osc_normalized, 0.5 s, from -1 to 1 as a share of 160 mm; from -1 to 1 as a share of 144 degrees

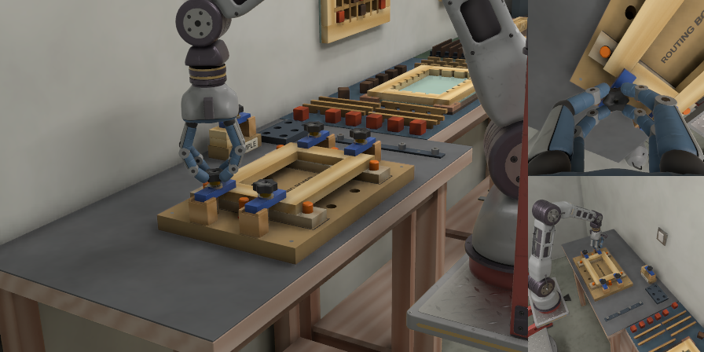R 762 207 77, 0 0 -100, -81 -59 0, 14, tips 19 -16 145, 18 15 145, -18 16 145, -18 -16 145. Base. Camera -60 1215 531, 55 -77 -34, -82 -57 -5

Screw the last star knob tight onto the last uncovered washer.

[-0.001, -0.001, -0.005, 0.000, 0.000, 0.044, 0.73, -0.002, -0.037, 0.012, 0.000, 0.065, 0.020, 0.000, 0.071, 0.020, 0.000, -0.075, 0.026, 0.000, 0.000, 0.000]
